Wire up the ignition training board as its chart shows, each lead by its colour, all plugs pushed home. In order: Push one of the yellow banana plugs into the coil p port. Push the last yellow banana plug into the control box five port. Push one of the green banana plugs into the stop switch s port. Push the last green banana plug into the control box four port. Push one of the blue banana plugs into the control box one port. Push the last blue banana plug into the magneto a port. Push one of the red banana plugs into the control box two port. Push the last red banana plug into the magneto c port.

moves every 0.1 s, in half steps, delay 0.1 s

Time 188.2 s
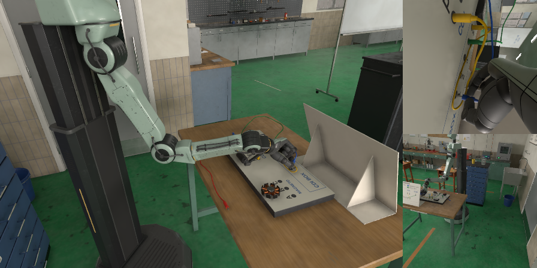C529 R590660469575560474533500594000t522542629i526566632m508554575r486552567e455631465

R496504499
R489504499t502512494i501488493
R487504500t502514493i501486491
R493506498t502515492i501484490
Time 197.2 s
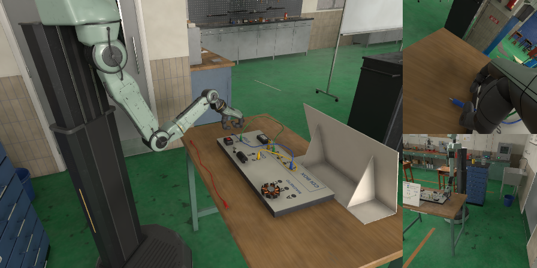C529 R535662558505600506598494520012t522534629i523579631m508552590r486549579e440634492

R493540506498522486500
R499532504499516490500
R502526501500508494500
R502518501
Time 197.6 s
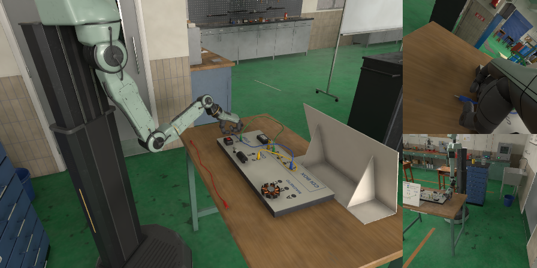C529 R535670559514599504599486505012t522534629i523579631m508552590r486549579e436635492

R500510500500500500500
R500502500
hold
Rt500502500i500498500
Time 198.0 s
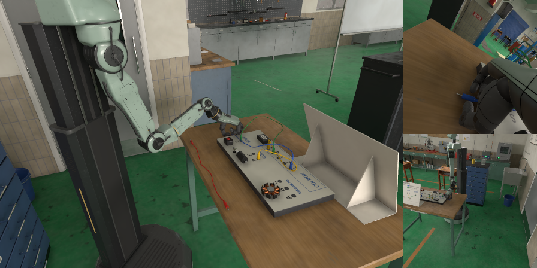C529 R535672559514599504599486505012t522534629i523579631m508552590r486549579e436635492

Rt500505500i500495500
hold
Ri501495500
Ri501495500
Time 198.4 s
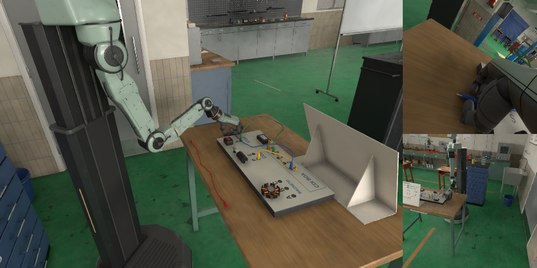C529 R535672559514599504599486505005t522539629i524574631m508552590r486549579e437635492

Rt500501500i501495500
Rt500501500i500495500
Rt500503500i500495500
Rt500504500i500495500
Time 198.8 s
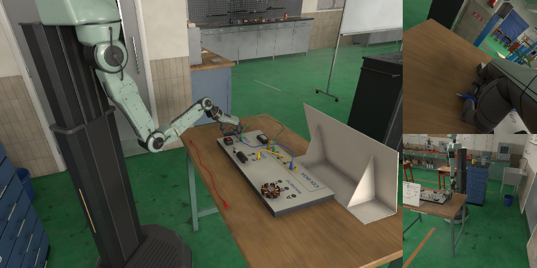C529 R535672559514599504599486505001t522540629i524568631m508552590r486549579e437635492

Rt500504500i501495500
Rt500500499i500499500
Rt501506496i502493495m500500498r500500499
Rt502513493i503487491m500499496r500500496
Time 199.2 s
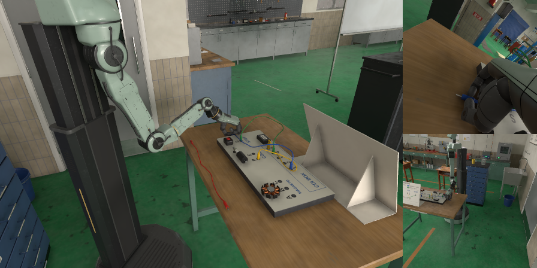C529 R535672559514599504599486505000t522542629i525566631m508552590r486549579e437635492

Rt502519490i503483488
Rm500500496r500500496
Rt503520489i498482488m501500496r500500497
Rm501500496r500500497
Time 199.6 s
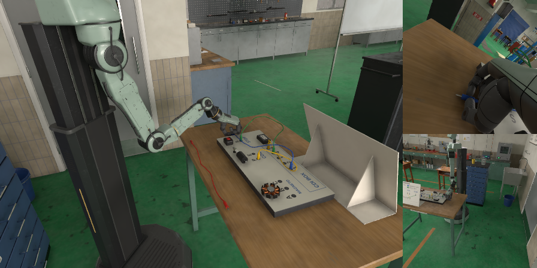C529 R535672559514599504599486505000t521542629i526566631m508552584r486549574e436635492

Rm500500496r500501497
R500498500t504518491i503482489m500500496r500501497
R499492498t504513493i503486491m500500496r500501497
R499484498t504509496i502490494m500500496r500501497
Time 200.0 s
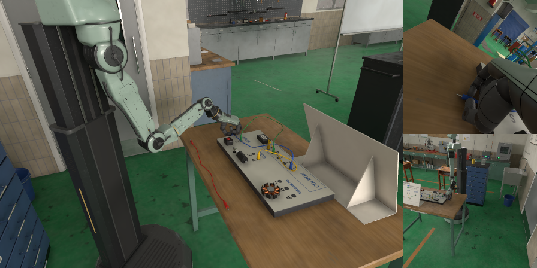C529 R535671559514599504599486505000t521542629i524566632m508552579r486550571e437635492

R499476498m500501497r500501497
R501470496
R500464494m500502499r500501498
R499462496
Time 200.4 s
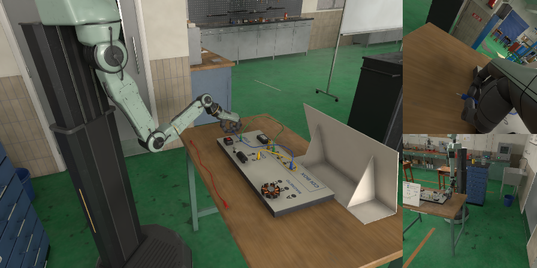C529 R535665558514599504599485505000t523542629i525566632m508553576r486551568e437635492

R499476498
hold
hold
hold
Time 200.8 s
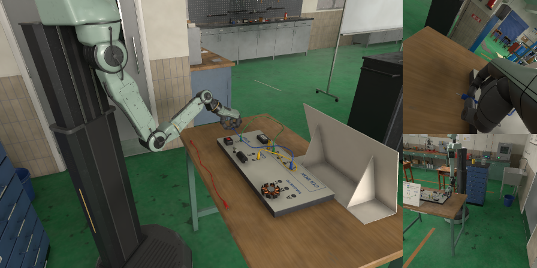C529 R535662558514599504599486505000t523542629i526566632m508554576r486551567e438635493

R499470496499494498500
R497440490500484494500
R491426469499474490500t501510495i501490493
R486422444498468486500t502512494i502488492r500500501
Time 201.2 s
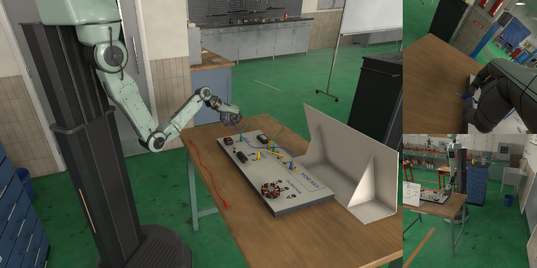C529 R534651555518598505597481517000t523543629i525566632m508554576r486552567e436636490

R480426427495468483500t502514493i502486491
R477434415490468480500t502515492i503484490
R479442408486470479500t502517491i500482488
R484450405484474480500t503519490i500481486
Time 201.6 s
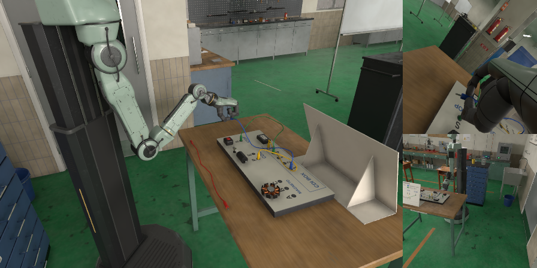C529 R530636537532595505586469541000t523543629i526566632m508554576r486552568e428639479

R493460400480478481500
R500468396478480482500
R509476395476484482500i504481487
R514484394474486483500
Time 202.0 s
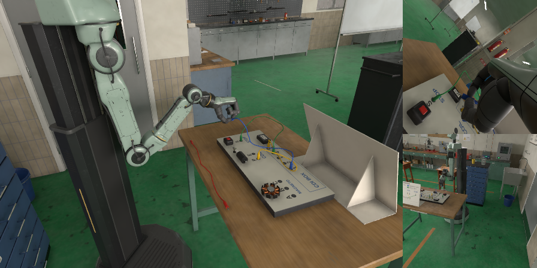C529 R531628513546589496573465559000t523543629i525566632m508554576r486552568e421640473

R519490394472488483500
R523496395471490486500
R528502396471490486500
R530506395471490486500
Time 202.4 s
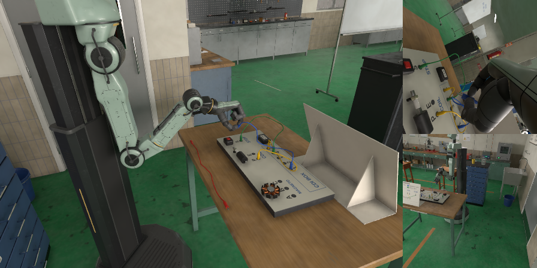C529 R536626489557580483562471573000t523543629i525566632m508554576r486552568e420640471

R532510397471490488500
R535512400472488490500
R540518401472488490500
R544522402474488489500
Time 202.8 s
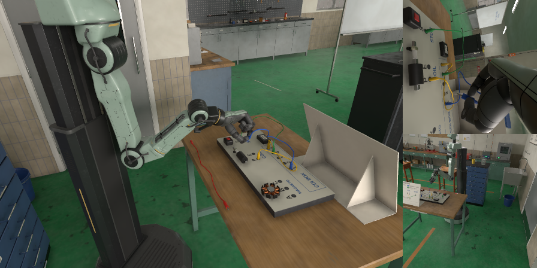C529 R544628466566570473552482583000t523543629i525566632m508554576r486552568e424639469

R547528405476486490500
R553536409479484492500
R557544417481482493500t503517491i504483488
R560548422481480493500t503519489i504481486
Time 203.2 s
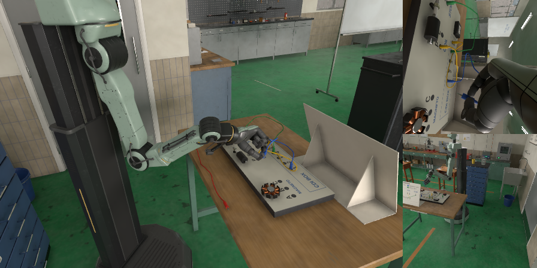C529 R557636446575560472540493592000t523543629i525566632m508554576r486552568e434638462

R560552428485478492500
R562556434489480493500
R561556446492484494500
R558556462494486495500
